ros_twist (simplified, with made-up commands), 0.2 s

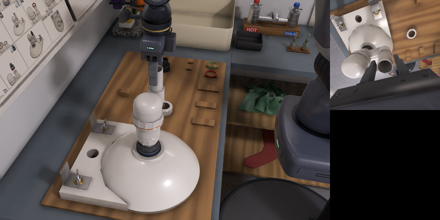R 524 113 1030, 1 0 -100, 2 -100 0, 48. Base. Camera 369 777 1494, 14 -75 -65, -98 -21 2

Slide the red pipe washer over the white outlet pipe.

twist: {linear: {x: 0.001, y: 0.001, z: 0.063}, angular: {x: 0.00, y: 0.00, z: 0.00}}
gripper: {position: 0.048}
cmd_vel: {linear: {x: 0.000, y: 0.000}, angular: {z: 0.00}}
